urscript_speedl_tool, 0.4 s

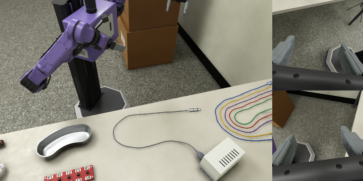R -94 528 790, 58 62 53, 68 -1 -73, 94. L 245 562 1191, -22 65 -73, -96 -3 27, 94. Base. Camera 1672, 0 73 68, 100 0 0

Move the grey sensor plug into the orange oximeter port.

speedl(in_tool([0.000, 0.000, 0.000, 0.00, 0.00, 0.00]), a=5) # right
rq_move(0) # right
speedl(in_tool([0.000, 0.000, 0.000, 0.00, 0.00, 0.00]), a=5) # left
rq_move(0) # left
set_base([0.000, 0.000, 0.409])
